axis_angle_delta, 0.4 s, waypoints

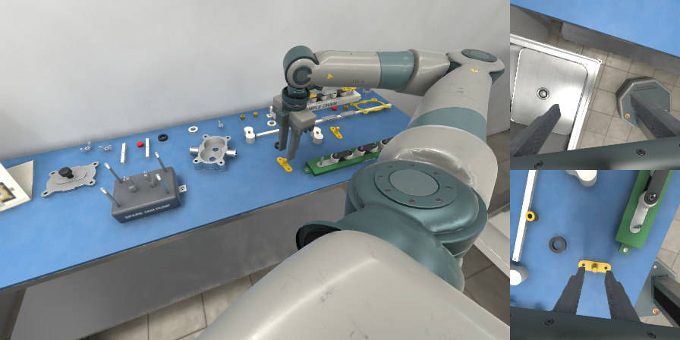R 373 -453 65, 0 0 -100, -97 26 0, 37. L 451 474 307, 0 0 -100, 0 -100 0, 128. Base. Head -44 49. Camera 109 -54 521, 46 -45 -76, -70 -72 0

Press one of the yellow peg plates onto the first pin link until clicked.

right position: 0.0 0.0 -0.5; rotation: 0.10 -0.23 -0.97 0.7
left position: 0.0 0.0 0.0; rotation: -0.36 -0.93 0.03 0.1
base: -0.1 0.0 0.0
head: 0.1 0.0
